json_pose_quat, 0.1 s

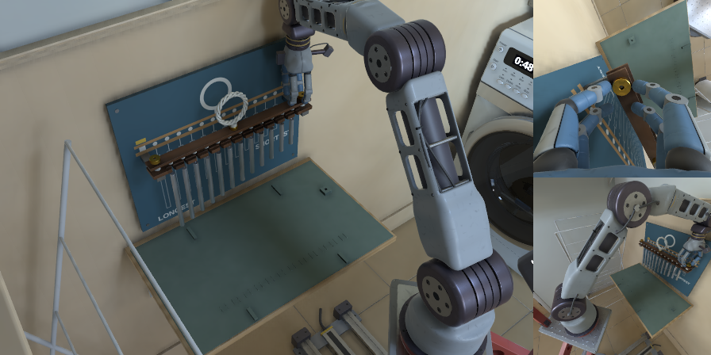R 648 -519 353, 0 0 -100, -41 91 -1, 29, tips 19 -23 147, 18 22 147, -18 21 146, -18 -21 146. Base. Camera 505 582 1165, 14 -69 -71, -98 -19 -1
{"arm": {"position": [0.648, -0.519, 0.353], "rotation": [0.000, -0.208, 0.978, -0.002], "gripper": 0.029, "thumb": [0.019, -0.023, 0.147], "index": [0.018, 0.022, 0.147], "middle": [-0.018, 0.021, 0.146], "ring": [-0.018, -0.021, 0.146]}, "base": [0.000, 0.000, 0.000]}

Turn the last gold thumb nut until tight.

{"arm": {"rotation": [0.000, -0.199, 0.980, -0.002], "gripper": 0.023, "thumb": [0.019, -0.019, 0.147], "index": [0.018, 0.018, 0.147], "middle": [-0.018, 0.018, 0.147], "ring": [-0.018, -0.019, 0.147]}}
